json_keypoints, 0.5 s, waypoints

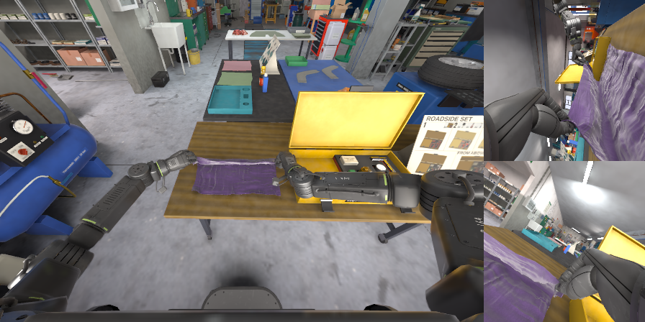R 594 -150 907, 53 20 -83, 85 -1 53, 0, tips 13 35 104, 15 42 105, 4 36 105, -11 38 102, -23 39 92. L 601 201 914, 73 -40 -55, 1 81 -58, 0, tips 12 -32 105, 15 -41 105, 5 -39 106, -10 -39 103, -23 -40 92. Base. Head 0 48. Camera 134 0 1422, 67 0 -74, 0 -100 0
{"right": {"points": [530.9, -173.6, 1006.3, 585.6, -149.4, 901.8, 602.5, -149.7, 912.5], "thumb": [13.5, 34.6, 104.4], "index": [14.8, 42.2, 105.3], "middle": [4.5, 36.4, 104.8], "ring": [-10.7, 38.5, 102.4], "little": [-23.4, 39.5, 92.2]}, "left": {"points": [513.7, 249.7, 979.6, 601.5, 209.3, 907.7, 601.3, 193.1, 919.4], "thumb": [12.1, -32.1, 105.3], "index": [14.5, -40.9, 104.8], "middle": [4.8, -39.0, 105.9], "ring": [-10.4, -39.2, 102.8], "little": [-22.8, -39.7, 92.0]}, "base": [0.0, 0.0, 0.000], "head": [-0.001, 0.830]}

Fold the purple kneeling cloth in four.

{"right": {"points": [455.8, -174.4, 935.6, 510.3, -150.0, 831.1, 527.3, -150.3, 841.7], "thumb": [15.0, 53.1, 96.3], "index": [16.9, 30.7, 100.4], "middle": [4.1, 33.4, 103.0], "ring": [-10.7, 39.2, 102.3], "little": [-23.3, 39.4, 92.2]}, "left": {"points": [448.2, 246.8, 921.7, 529.5, 209.9, 840.9, 526.8, 191.8, 849.0], "thumb": [14.5, -54.2, 96.1], "index": [16.1, -30.0, 100.7], "middle": [3.9, -33.2, 103.2], "ring": [-10.2, -39.2, 102.5], "little": [-22.7, -39.7, 92.0]}}
